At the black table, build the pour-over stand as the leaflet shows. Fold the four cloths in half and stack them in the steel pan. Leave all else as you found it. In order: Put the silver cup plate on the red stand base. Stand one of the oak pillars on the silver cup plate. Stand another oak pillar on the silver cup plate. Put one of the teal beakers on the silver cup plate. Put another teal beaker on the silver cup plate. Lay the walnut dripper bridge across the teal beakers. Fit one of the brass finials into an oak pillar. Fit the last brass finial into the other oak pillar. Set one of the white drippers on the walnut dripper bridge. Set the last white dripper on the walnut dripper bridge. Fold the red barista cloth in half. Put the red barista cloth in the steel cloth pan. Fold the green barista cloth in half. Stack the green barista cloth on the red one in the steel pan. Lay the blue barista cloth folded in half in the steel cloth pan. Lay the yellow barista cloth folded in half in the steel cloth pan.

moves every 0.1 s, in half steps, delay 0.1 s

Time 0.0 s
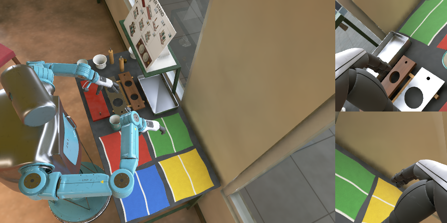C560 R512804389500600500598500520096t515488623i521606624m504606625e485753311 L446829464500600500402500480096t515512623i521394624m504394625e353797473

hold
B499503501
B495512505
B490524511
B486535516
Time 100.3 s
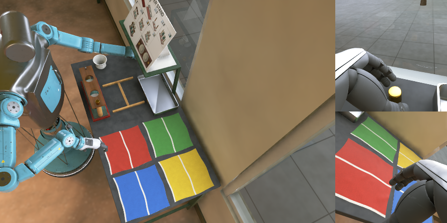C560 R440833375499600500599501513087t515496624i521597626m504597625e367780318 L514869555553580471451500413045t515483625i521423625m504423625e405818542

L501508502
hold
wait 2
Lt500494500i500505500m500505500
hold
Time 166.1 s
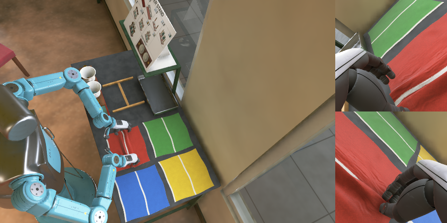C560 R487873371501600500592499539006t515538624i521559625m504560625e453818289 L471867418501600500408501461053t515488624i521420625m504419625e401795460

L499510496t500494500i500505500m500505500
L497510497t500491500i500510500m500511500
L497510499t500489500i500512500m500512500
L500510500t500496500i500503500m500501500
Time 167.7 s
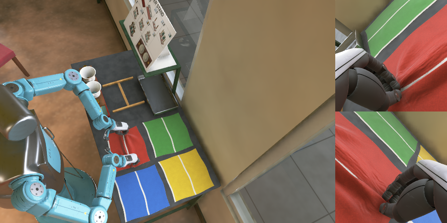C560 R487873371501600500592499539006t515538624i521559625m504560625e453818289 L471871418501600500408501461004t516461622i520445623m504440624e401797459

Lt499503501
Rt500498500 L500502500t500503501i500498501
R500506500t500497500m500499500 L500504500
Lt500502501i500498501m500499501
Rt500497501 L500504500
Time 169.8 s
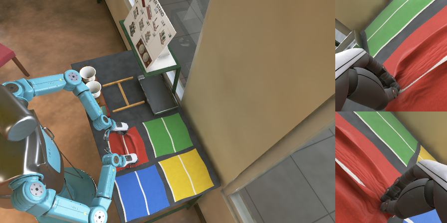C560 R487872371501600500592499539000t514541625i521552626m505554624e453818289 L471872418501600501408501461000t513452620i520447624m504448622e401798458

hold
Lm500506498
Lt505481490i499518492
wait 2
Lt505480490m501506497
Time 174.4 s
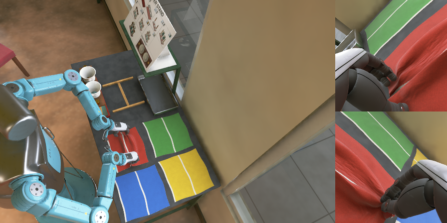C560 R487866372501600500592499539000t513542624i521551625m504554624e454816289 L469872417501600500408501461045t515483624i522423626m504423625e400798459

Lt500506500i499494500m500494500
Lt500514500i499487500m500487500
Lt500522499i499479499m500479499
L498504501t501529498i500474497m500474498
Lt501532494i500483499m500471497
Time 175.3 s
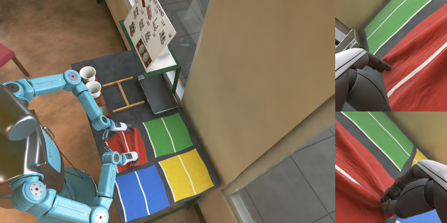C560 R487866372501600500592499539000t513542624i521551625m504554624e454816289 L469873417501600500408501461096t516524617i521394624m504382622e400799459

Lt499489504i501500500m500509502
Lm500508502
L500504500t500495502m500508502
L500506500m500508502
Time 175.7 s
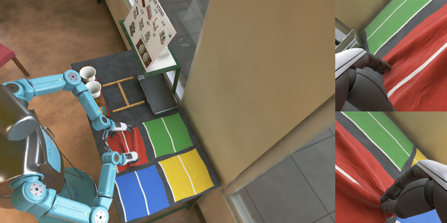C560 R487866372501600500592499539000t513542624i521551625m504554624e454816289 L469873417501600501408501461096t515514622i521394624m504389624e400799459

Lm500508502
Lt500496501m500508502
Lt500495501m500509502
hold
Lt501496501m500509502
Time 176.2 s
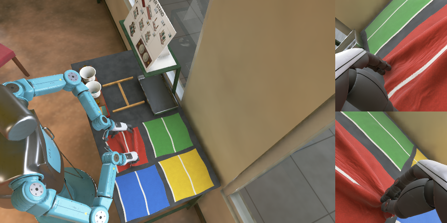C560 R487866372501600500592499539000t513542624i521551625m504554624e454816289 L470873418502600501408502461096t515513623i522394624m504391625e400799459

Lm500510502
Lt501496501
hold
Lt501495502m501510502
hold
Lt501495501
Lt501495501
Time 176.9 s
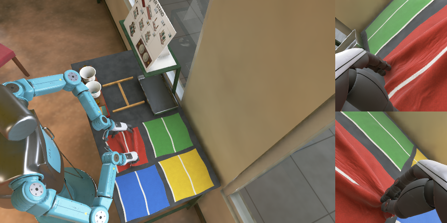C560 R487866372501600500592499539000t513542624i521551625m504554624e454816289 L470872418502600501408502461096t515511623i522394624m504393626e400799459

Lm500509501
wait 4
Lt501496500
Lt501497500
Lm500508501
Lm500507501
hold
hold
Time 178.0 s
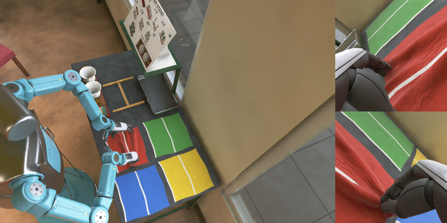C560 R487866372501600500592499539000t513542624i521551625m504554624e454816289 L470873418502600501408502461096t516509623i522394624m504394625e400799459

hold
Lt500498500
hold
Lm501506501
L495504497t500498501
L497498497
L499488498
L501480497499500503500t500501500m500503501
L504476499t500504500m499497500
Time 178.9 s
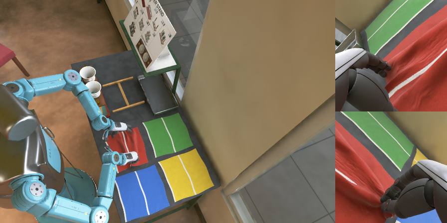C560 R487866372501600500592499539000t513542624i521551625m504554624e455816289 L469872417501600501408501461095t516507624i522394624m505399626e400798459

L504478499t499505499m499495499
L504482499498500501500m500495499
L502488499m500497499
Lt500501500
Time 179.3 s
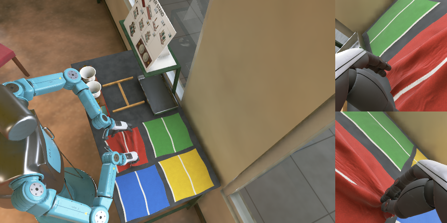C560 R487866372501600500592499539000t513542624i521551625m504554624e455816289 L470867417500600500408500461096t515511623i522394624m504395626e401796460

hold
hold
hold
Lt500496501i499502501m500501500
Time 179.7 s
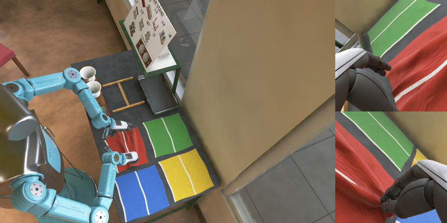C560 R487866372501600500592499539000t513542624i521551625m504554624e455816289 L470866417500600500408500461096t515512623i522394624m504394625e401796460

Lt500490501i499511501m500506500
Lt500487501i500516501m500512500
Lt500487500i500513500m500512500
Lt500488500i500510500m500512500
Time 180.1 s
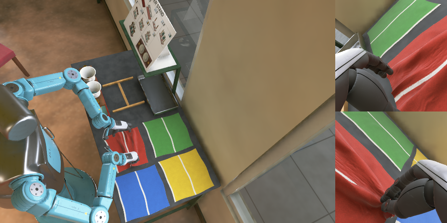C560 R487866372501600500592499539000t513542624i521551625m504554624e454816289 L470866417500600500408500461081t515501624i521408625m504403625e401796460

Lt500487500i500512500m500512500
Lt500488500i500511500m500512500
Lt500495500i500505500m500511500
Lt500497500i500503500m500505500
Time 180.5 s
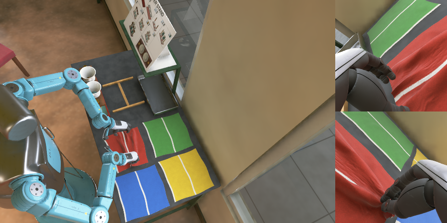C560 R487866372501600500592499539000t513542624i521551625m504554624e454816289 L470866417500600500408500461052t515486624i521421625m504417625e401796460

Lt500501500i500501500m500499500
Lt500491499i500507499m500501499
Lt500499500i500501500m500502500
Lt500492499i500506499m500504499
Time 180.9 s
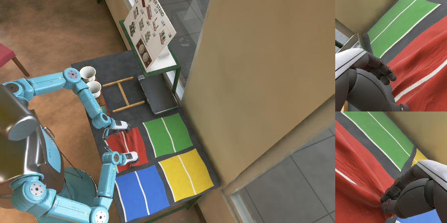C560 R487866372501600500592499539000t513542624i521551625m504554624e454816289 L470867417500600500408500461045t515482624i521425625m504420625e401796460

Lt500502500i500497500m500502500
hold
Lm500500501
hold
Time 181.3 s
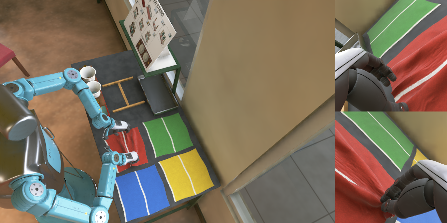C560 R487866372501600500592499539000t513542624i521551625m504554624e454816289 L470866417500600500408500461045t515483624i521423625m504423625e401796460

hold
L502510499
L501518497
L501524496
L503522495
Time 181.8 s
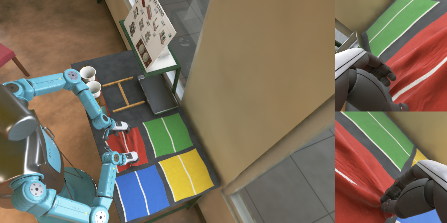C560 R487866372501600500592499539000t513542624i521551625m504554624e454816289 L470869416500600500408500461046t515483624i521423625m504423625e401797459

L501514496
L499506498
hold
hold
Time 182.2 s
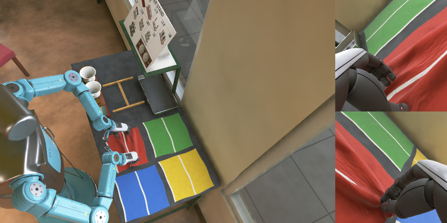C560 R487866372501600500592499539000t513542624i521551625m504554624e455816289 L470871416500600500408500461046t515483624i521422625m504423625e401799458

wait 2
L500502500
L500504500
L500506500
L500506500
L500506500i500501501
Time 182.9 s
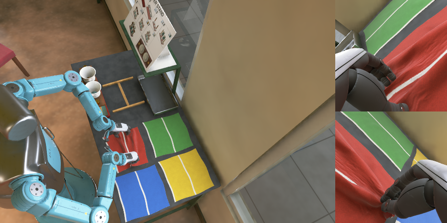C560 R487866372501600500592499539000t513542624i521551625m504554624e454816289 L471872416501600500408500461046t515483624i521422625m504423625e401799458

Lm500499500
hold
Lt500495501i500505500m500504501
Li500506499m500504500
L497508499t500495500m500505500
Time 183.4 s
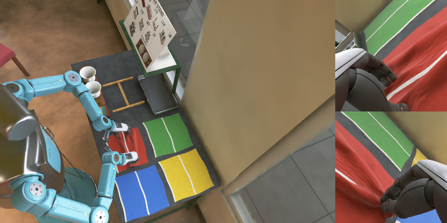C560 R487866372501600500592499539000t513542624i521551625m504554624e454816289 L471872416501600500408501461043t515483625i521424626m504425625e401799458

L498508501t500494500i500506500m500506500
L499506503501500502500t501494499m500505500
Li500504500m500505500
L498506501t501494500i500506500m500505500
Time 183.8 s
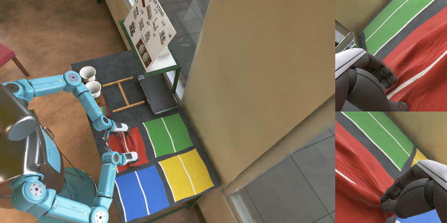C560 R487866372501600500592499539000t513542624i521551625m504554624e454816289 L471872416500600500408500461034t515479625i521430626m504430625e401799458

Lt500496500m500505500
Lt500496500i500505500m500505500
Lt500495500i500506500m500506500
Lt500495500i500506500m500506500
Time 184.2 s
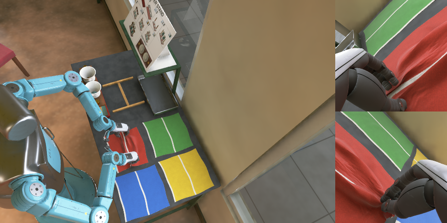C560 R487866372501600500592499539000t513542624i521551625m504554624e454816289 L471872416501600500408501461026t515475625i521435626m504433626e401799458

Lt500495500i500506500m500501500
L496508499t500495500i500507500
Lt500495500i500507499
Lt500495500i500503499
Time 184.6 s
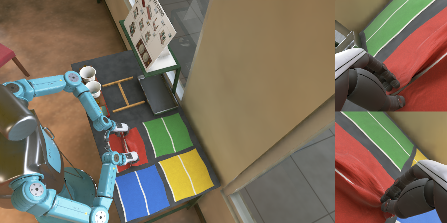C560 R487866372501600500592499539000t513542624i521551625m504554624e454816289 L471872416501600500408501461016t515468625i521441627m504435626e401799458

L496508499t500495500
Lt500495500
Lt500495500
L496506499t500495500
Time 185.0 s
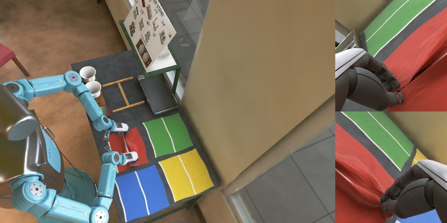C560 R487866372501600500592499539000t513542624i521551625m504554624e454816289 L471872416501600500408501461011t516463625i521441626m504435626e401799458

Lt500494499
Lt500493499
hold
hold
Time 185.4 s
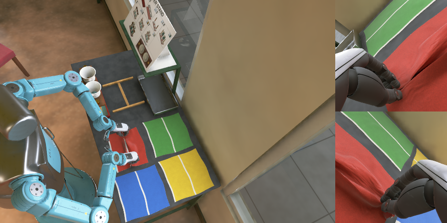C560 R487866372501600500592499539000t513542624i521551625m504554624e454816289 L471872416501600500408501461004t516457624i521440626m504435626e401799458

L496508499t500497500
Li500504499m500501499
Lt500492496i499510497m500505498
Lt502482491i499516494m500508497
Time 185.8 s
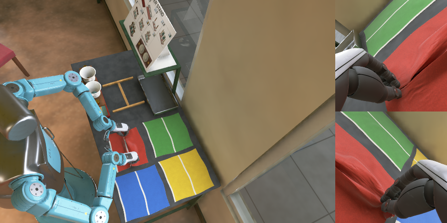C560 R487866372501600500592499539000t513542624i521551625m504554624e454816289 L471872416501600500408501461003t516455625i521440626m504435626e401799458

L497506499t503476488i499521492m500509497
Lt503481490
Li498517492
L497506499t504486493i496513494
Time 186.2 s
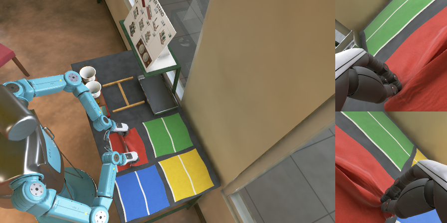C560 R487866372501600500592499539000t513542624i521551625m504554624e455816289 L471872416500600500408500461000t514446620i524448624m504441623e401799458

L500500500500500500500i496509495
Li497509496
Li498510495
hold
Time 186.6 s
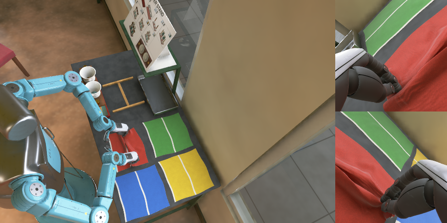C560 R487866372501600500592499539000t513542624i521551625m504554624e454816289 L471872416500600500408500461000t513444620i522451623m504440624e401800458

hold
L500488500
L500478500
L500470500
L500472500
L500484500
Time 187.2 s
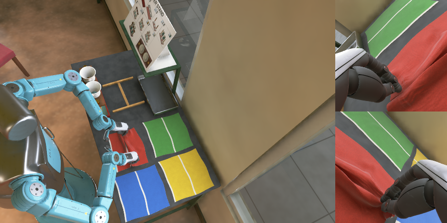C560 R487866372501600500592499539000t513542624i521551625m504554624e455816289 L471869416500600500408500461000t513444620i522451623m504440624e401798459

L500494500
Lt504494497i498506497m500503499
L500500500t502502500i500501500m500500501
Lt502509502i501496502m500497501
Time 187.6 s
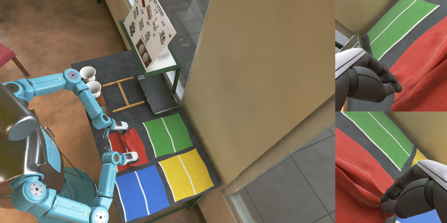C560 R487866372501600500592499539000t513542624i521551625m504554624e454816289 L471866416500600500408500461000t513444620i522450623m504440624e401797459

Lt502510502i501495502m500496501
Lt501518504i501489503m500494501
Lt501526504i502483503m500492501
Lt501524502i502483502
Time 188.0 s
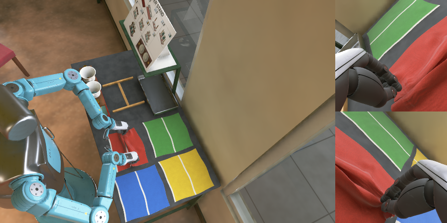C560 R487866372501600500592499539000t513542624i521551625m504554624e454816289 L471866416500600500408500461004t513458622i523443626m503435625e401797459

Lt501515500i499489500m500496500
Lt501507500
Li498499499
hold
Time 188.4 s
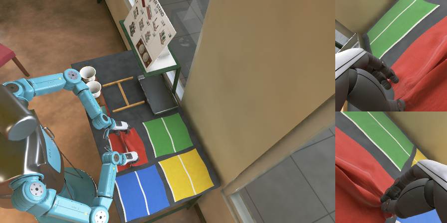C560 R487866372501600500592499539000t513542624i521551625m504554624e454816289 L471866416500600500408500461032t513476623i523429627m503430626e401797459

hold
Lt501499501m501500500
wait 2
Lt501500500
hold
L497508499
L497516497
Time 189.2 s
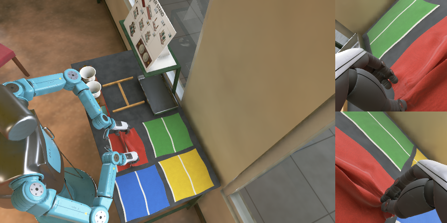C560 R487866372501600500592499539000t513542624i521551625m504554624e454816289 L471866416500600500408500461032t515477624i522430626m504430626e401797459

L496522495
L496520495
hold
L500504500
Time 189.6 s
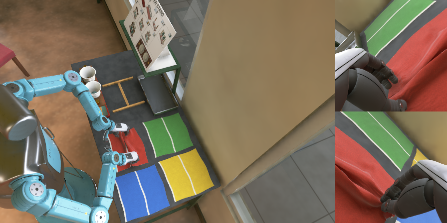C560 R487866372501600500592499539000t513542624i521551625m504554624e454816289 L470870415500600500408500461032t515477624i522430626m504430626e400799458

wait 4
L500502500
L500504500
L500504500
L500504500
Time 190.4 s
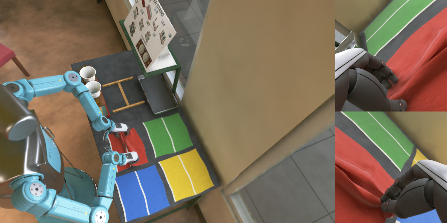C560 R487866372501600500592499539000t513542624i521551625m504554624e454816289 L470871415500600500408500461032t515477624i522430626m504430626e400800458

hold
L500502500
L500504500
L500506500t500505500i499495500m500495500
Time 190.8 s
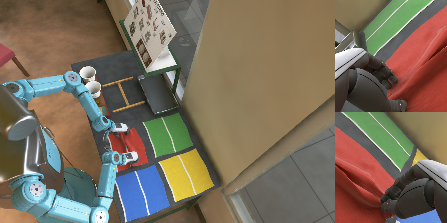C560 R487866372501600500592499539000t513542624i521551625m504554624e454816289 L470872415500600500408500461032t515477624i522430626m504430626e400800458

L500506500t500510500i499490500m500490500
Lt500515500i500483499m500482499
L501506502t500518500i500475499m500476499
Lt500520500i500471497m500471498
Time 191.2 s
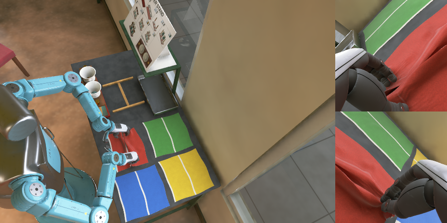C560 R487866372501600500592499539000t513542624i521551625m504554624e454816289 L470872415501600500408501461055t515488625i521419625m504417625e400800457

L498504501t501525498i500474496m499470496
Lt501528494i500491499m499476496
Lt501522493i500499501m500496501
L500502500m500507503
